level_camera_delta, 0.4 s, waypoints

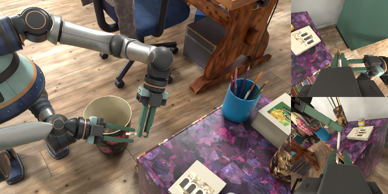R -51 725 474, 92 38 10, -13 52 -84, 24. L -9 666 443, -23 80 -55, -92 -36 -14, 9. Camera 845, 0 75 66, 100 0 0

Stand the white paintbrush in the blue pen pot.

R500500500500500500500 L579451534493453475491
